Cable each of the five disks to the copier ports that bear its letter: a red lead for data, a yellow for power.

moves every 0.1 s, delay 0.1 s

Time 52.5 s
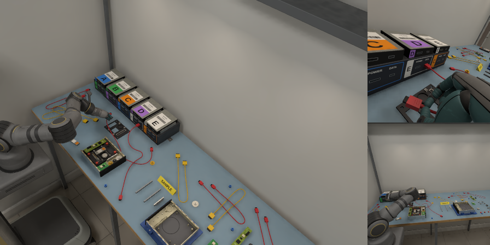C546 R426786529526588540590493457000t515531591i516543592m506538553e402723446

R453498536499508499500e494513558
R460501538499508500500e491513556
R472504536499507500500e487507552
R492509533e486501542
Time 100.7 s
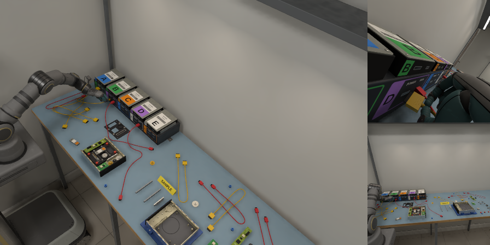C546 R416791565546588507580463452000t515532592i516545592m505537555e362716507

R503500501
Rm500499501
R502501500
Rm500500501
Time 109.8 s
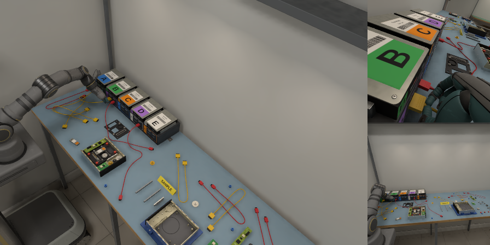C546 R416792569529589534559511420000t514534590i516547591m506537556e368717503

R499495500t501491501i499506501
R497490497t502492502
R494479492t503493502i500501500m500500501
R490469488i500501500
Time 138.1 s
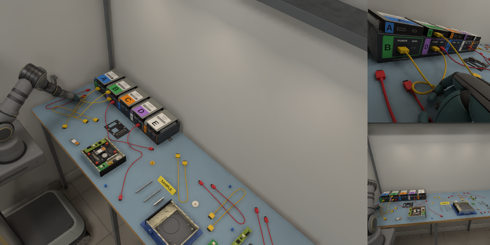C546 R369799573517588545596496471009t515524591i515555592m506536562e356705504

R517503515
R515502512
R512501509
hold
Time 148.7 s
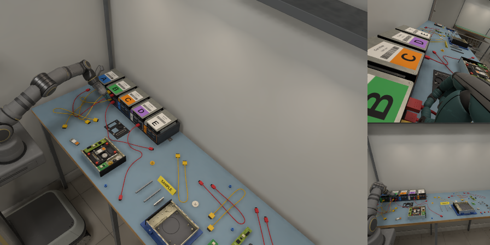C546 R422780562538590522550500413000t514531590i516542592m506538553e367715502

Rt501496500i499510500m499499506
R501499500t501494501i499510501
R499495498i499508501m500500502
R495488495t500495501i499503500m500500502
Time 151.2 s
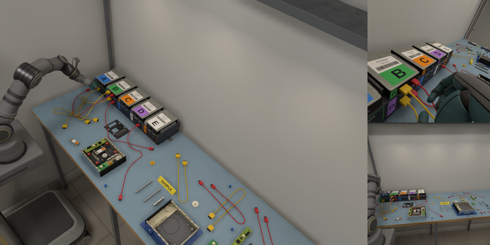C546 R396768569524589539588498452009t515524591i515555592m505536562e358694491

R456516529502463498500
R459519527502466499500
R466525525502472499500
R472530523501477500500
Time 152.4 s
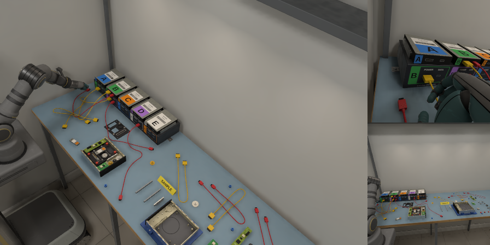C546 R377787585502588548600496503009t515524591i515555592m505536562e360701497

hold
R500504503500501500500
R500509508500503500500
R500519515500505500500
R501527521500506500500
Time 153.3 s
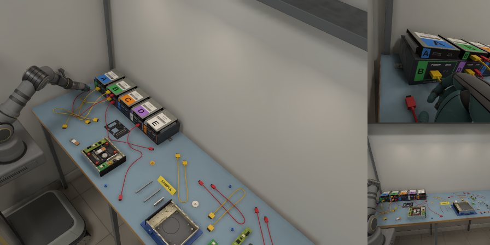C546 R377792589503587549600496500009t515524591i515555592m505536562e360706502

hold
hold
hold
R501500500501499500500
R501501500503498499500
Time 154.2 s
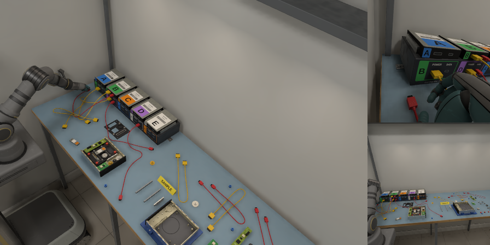C546 R377793590504585552600495501009t515524591i515555592m505536562e360707502

R500508502509495500500
R500507502506497500500
R500508502504498500500
R500507502503499500500
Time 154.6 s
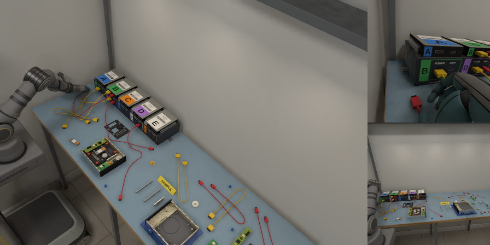C546 R377795591501579561600494506009t515524591i515555592m505536562e361708502

R500507503
R500507503
R500507503
R500507503
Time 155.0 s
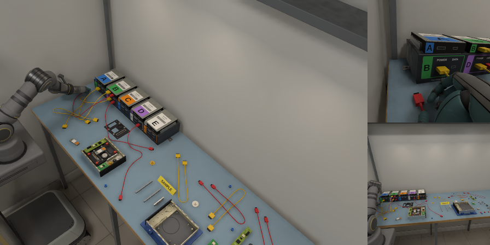C546 R377797591501578563600494506009t515524591i515555592m505536562e362710503

R501507502
hold
R501503500
hold
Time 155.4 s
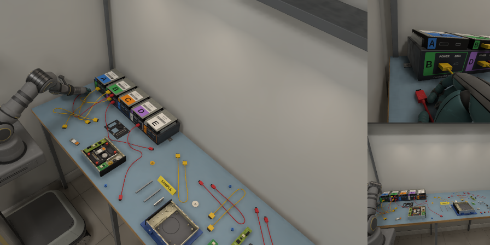C546 R377800592501578563600494506009t515524590i515555592m505536562e362712504

hold
Rt499504500i500496500
Rt499505500i500495500
R501501500i500495500
Ri501495500
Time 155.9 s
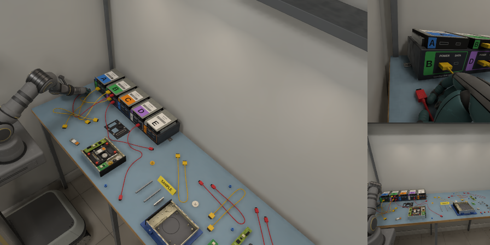C546 R377800592501578563600494506005t515526590i515552592m505536562e362712504

Ri501495500
Ri501495500
Rt499503500i500495499
Rt499504500i500495499
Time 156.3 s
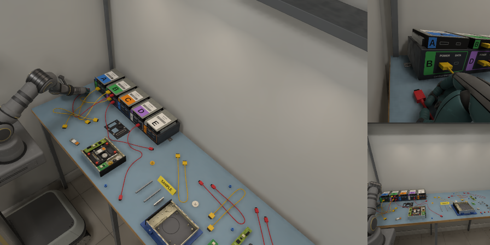C546 R376800592501578563600494506001t515528590i516546592m505536562e362712504

Ri500495499
Rt500504500i501496499
Rt500505500i501496499
hold
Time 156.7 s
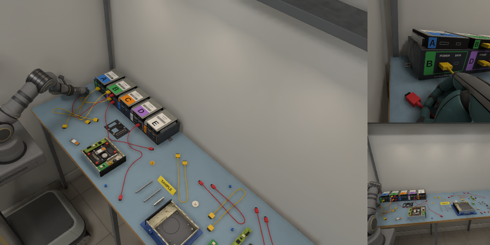C546 R376800592501578563600494506000t515530591i516542592m505536562e362712504

Rt499505499i500496498
Rt499503498i500496497
Rt500506496i501493495m500500498
Rt501509495i502491493m500500497
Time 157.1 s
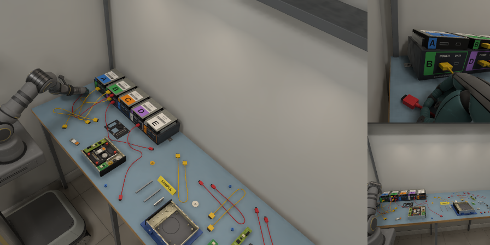C546 R376800592501578563600494506000t515531591i516542593m505536562e362712504

R502501500
R503501501m500500497
R503501502
R504501503m500500497
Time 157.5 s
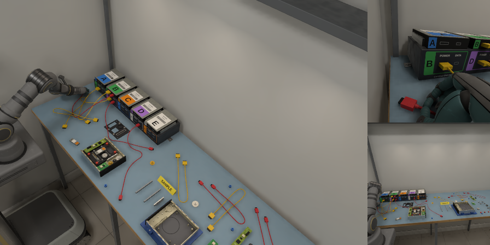C546 R377800593501578563600494506000t515531591i516541592m505536559e362712504

R504501503
Rm500500497
R503501500
R503501498498500500500m500500498
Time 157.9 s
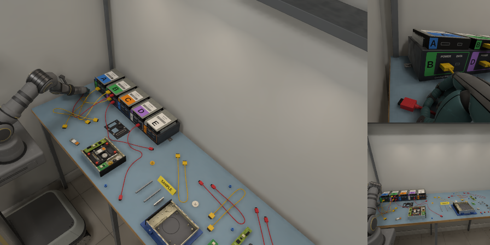C546 R377800593501578563600494506000t515531591i516541592m505537556e362712505

R504500495495501500500m500501498
R507499491491501500500
R508497487489502500500
R508492485488502500500
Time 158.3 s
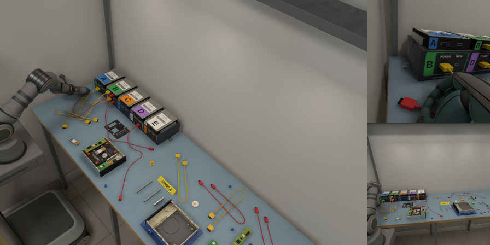C546 R378800592501580560600494506000t515531591i516541592m505537554e362712504

R505486485489503500500t500508496i501493495m500500499
R502479486t500506497i501495496
R500477488495502500500t500505498i501496497
R499479491m500500501
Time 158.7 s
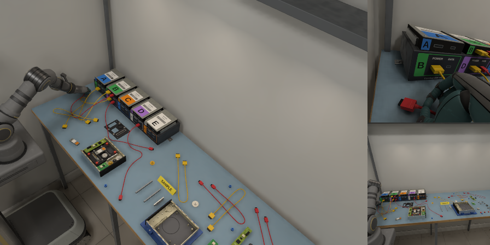C546 R380797588502586551600495504000t515531591i517542592m505538553e361707502

R499484494498501501500m500500502
hold
hold
hold
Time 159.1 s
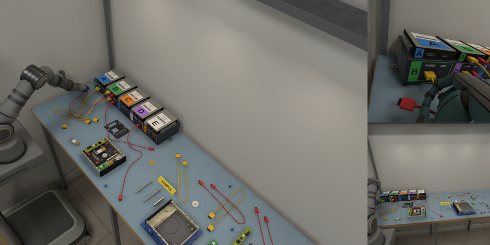C546 R379792586503587549600495503000t516531591i518542592m505537554e360703500

hold
R501496498
R503492496
R505487492501502500500
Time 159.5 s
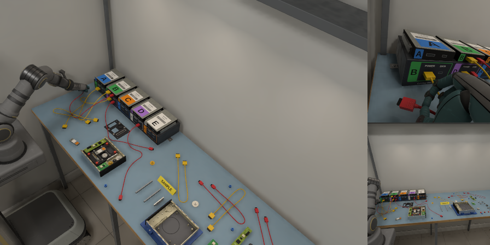C546 R379791585502588548600496503000t516531591i518542592m505538554e360703499

R509483487501504500500
R513482480502508500500
R518484474503512500500
R521490470505518500500
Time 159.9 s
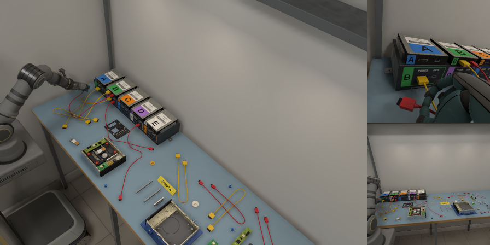C546 R381787582504587549600496500000t516531591i518542592m505538554e359699496

R522497468506523500500
R521505468507527500500
R518509471507530500500
R516512478507530500500
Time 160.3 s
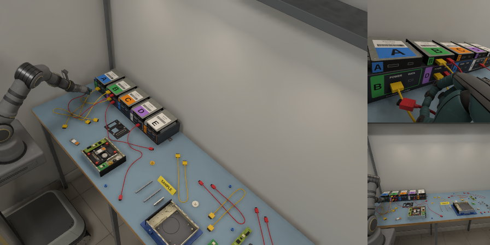C546 R388785573514584552598496479000t516531591i518542592m505538554e359696493

R516513486507528499500
R517513497505523499500
R518512507504517499500e508524517
R520509516503511499500e509525515
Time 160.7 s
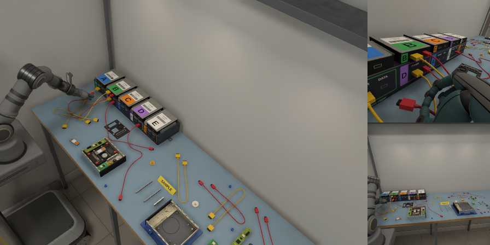C546 R393789568530580551588499452000t516531591i518542592m505538554e360700497

R521507521e508524514
R518504520
R513502515500501500500
R508501508i499495496
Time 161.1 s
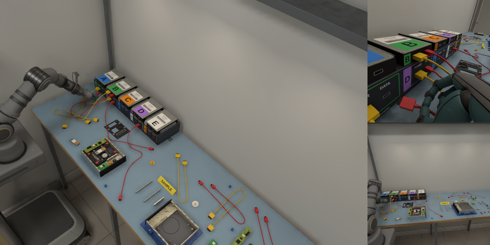C546 R399791573535579550582499443000t516531591i518542592m505538554e362708502

Ri499496497
hold
hold
hold
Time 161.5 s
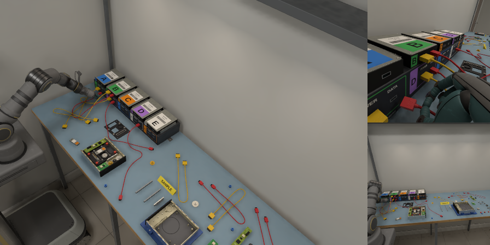C546 R401792576535579550582499443000t516531591i517542592m505538554e362709503

Ri500495497
R501499500t500504498
R501499501i500496497m500500501
R501499503
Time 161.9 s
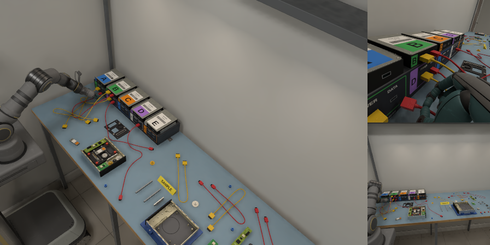C546 R401792576535579550582499443000t515531591i517542592m505538554e362709503

R500500504t499503498m500499502
R501500505
R501500505i500496498
R502499505t500503499
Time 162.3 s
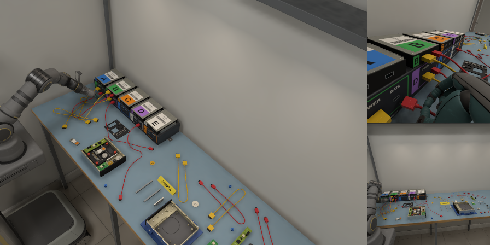C546 R401792577535579550582499443000t515531591i517542592m505537556e362710503

R503499504
R503499503501500501500
R503499502501501501500
R502499501501505501500m500500501
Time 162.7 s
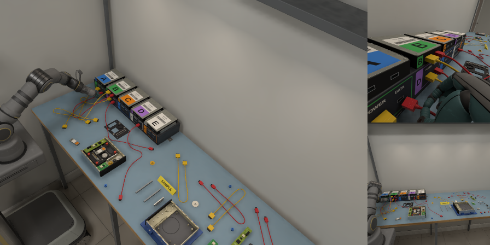C546 R402791578535579550582499443000t515531591i516542592m505536556e362711504

R501499501501510501500
R499499502500516500500t500504498i501496497
R498499503500519500500t500505498m500501499
R497500503500520500500i501495497
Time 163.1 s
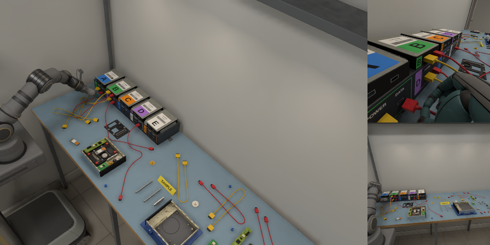C546 R402791578538579548578501437000t515531591i516542592m505536557e362713505

R497500504500519500500m500501498
R497500504500515501500t500506497i501494496m500500498
R499501505m500500498
R501501504499504501500m500500498
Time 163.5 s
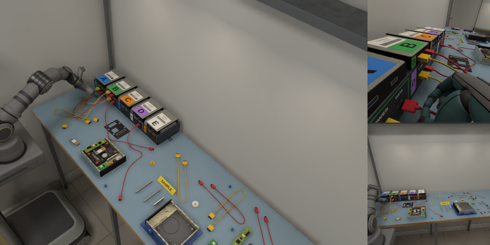C546 R401791579547579540564501423000t515531591i517542592m505537555e359719510

R502501504499500501500
hold
hold
hold
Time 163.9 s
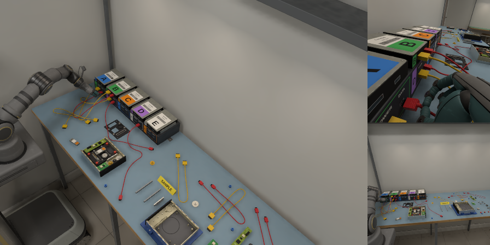C546 R400791580547580538562501421000t515531590i518542592m506537553e358721512

hold
hold
R501500499
R499500497
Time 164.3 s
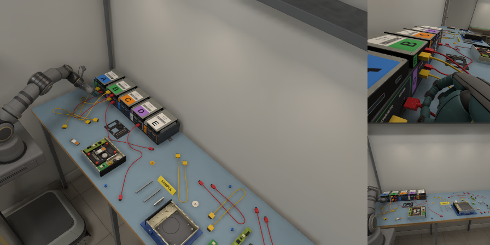C546 R400791580547580538562501422000t515531590i518542592m506537553e358721512

R498500496
R497500496
hold
Rt500504498i499496497
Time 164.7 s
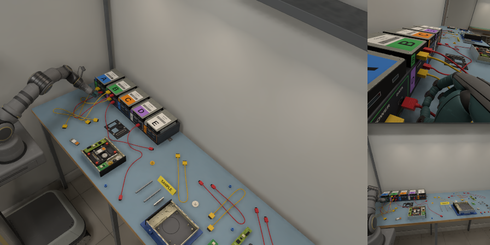C546 R400791580547580538562501422000t515531590i518542592m506537553e358720511

R500499498t500503499i499497498m500500501
Rm500500502
Rt500503499m500500503
hold
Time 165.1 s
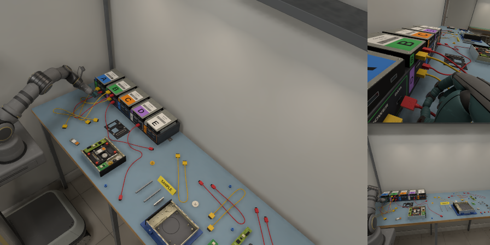C546 R399791579547580538562501422000t515531591i517542592m505537555e358720511

hold
hold
R501500499502497501500m500499501
R501500498504494504500
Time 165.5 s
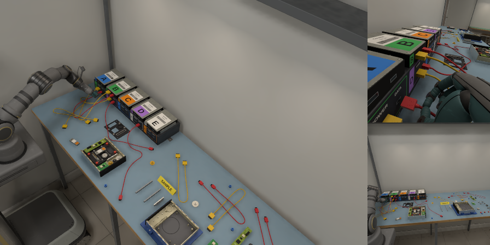C546 R399791579547580538562501422000t515531591i517542592m505537556e358720511

R503500496508488508500
R504501494512482512500
R506501492514478515500
R506502491515477517500
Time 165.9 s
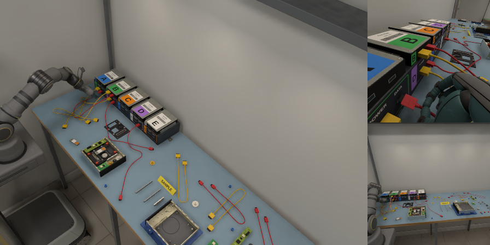C546 R400792579535580549571512430000t515531591i517542592m506536557e362715506

R505501493512480515500t500504498i500496497
R504501495509485511500m500501499
R502500497506491507500
Rt500503499i500497498
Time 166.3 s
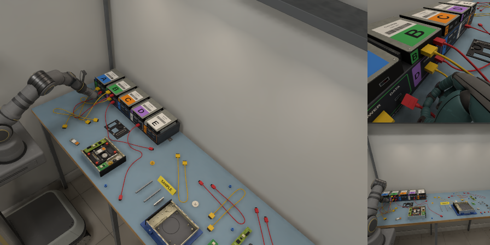C546 R401792577513576564580530448000t515531590i517542592m505537557e368707495

hold
Rm500499501
hold
hold
R501500500500499503500
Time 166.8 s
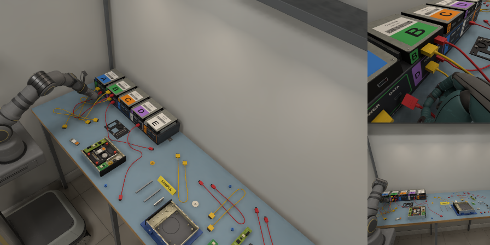C546 R401792577509575566581533451000t514531591i516542592m506537557e369706493

R501500500501497506500
R501500499503494513500
R502501499505491520500
R502501499507490525500
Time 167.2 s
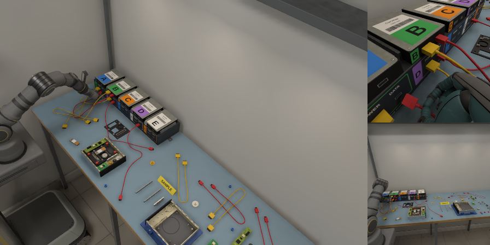C546 R400792577504575566580537453000t514531591i516542592m506536557e371706492

R503501500508490526500
R503500501507491522500i501496498
R503499501506493517500t501504498i501496497
Rt500503499i500496498
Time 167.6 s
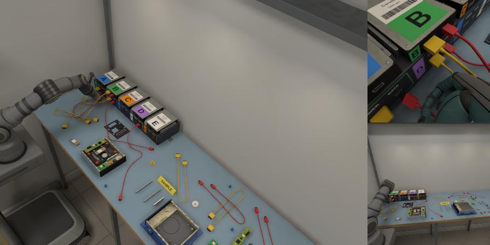C546 R400793577480568570572559464000t514531591i517542592m506536557e378710484

hold
hold
R500500500501500501500
hold
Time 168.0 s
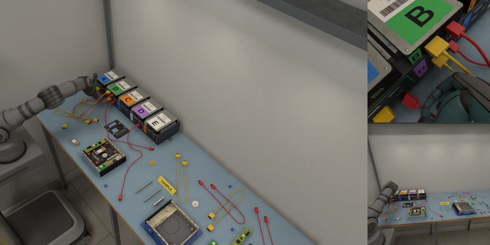C546 R400793578471564571568566468000t514531591i516542592m506536557e382713481

hold
R501500500501499503500
R501500499503498507500
R502501499506496514500
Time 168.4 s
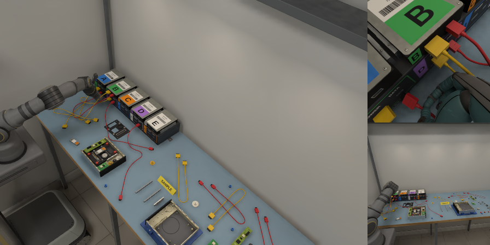C546 R400793578471563572567567469000t514531591i516542592m506536557e382713481

R502501499509494520500
R502500499511494522500
R502500499510495520500
R502499499508497514500i501496497
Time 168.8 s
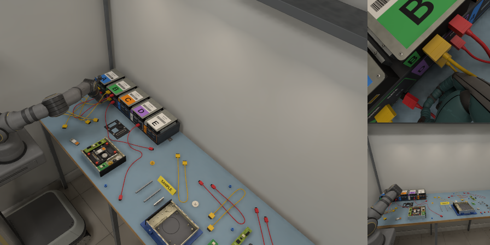C546 R400793578458552574556579477000t514531591i516542592m506536557e387721475

hold
hold
Rt501504498
Rm500501499
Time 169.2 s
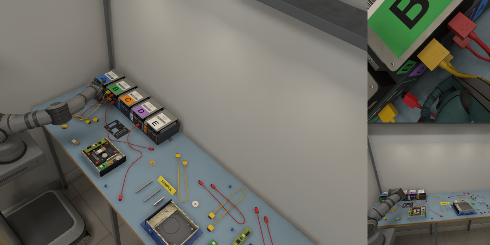C546 R400792578450542576547587483000t514531591i516542592m506536557e390727472

Rt501503498
hold
Rm500500501
R500500500498500499500
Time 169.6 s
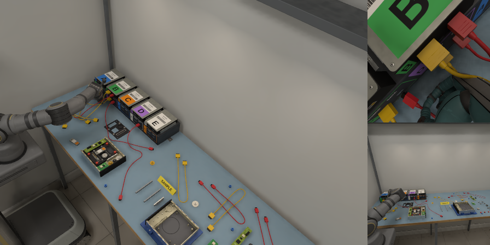C546 R400792578450542576547587483000t514531591i516542592m506537556e390728472

R500499500495500496500
R499498500489499491500
R499496500484499486500
R499495501479499481500
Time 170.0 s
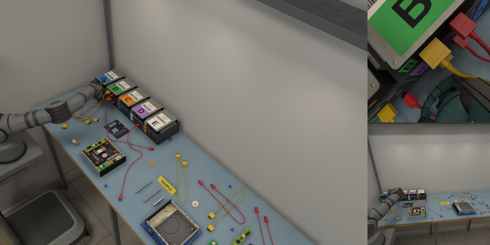C546 R400792577451546574550584480000t514531590i516542592m506537557e389726474

R499494501477500478500
R499493501476500476500
R499493501476500475500
R498493501476500474500
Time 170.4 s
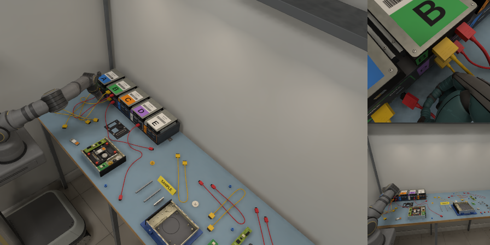C546 R400792577463570561565566464000t514531590i516542592m506537557e383718484

R498494502477500474500
R497494502478499473500
R497495502479499473500
R497495502480499473500
